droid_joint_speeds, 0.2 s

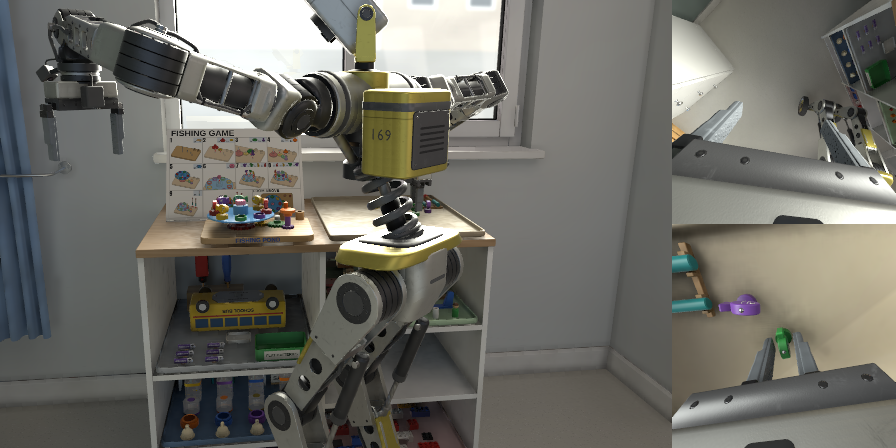R joints 63 103 -96 98 -88 57 118, 243 -566 797, 0 0 -100, -82 57 0, 27. L joints 31 105 -16 108 107 -101 13, 309 465 1060, 0 0 -100, 0 -100 0, 110. Torso joints 386. Base. Camera -706 1015 1197, 61 -76 -24, -78 -63 1

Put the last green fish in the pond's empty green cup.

[0.00, 0.00, 0.00, 0.00, 0.00, 0.00, 0.00, 1.00, 0.00, 0.00, 0.00, 0.00, 0.00, 0.00, 0.00, 0.00, 0.000, 0.000, 0.000, 0.00]
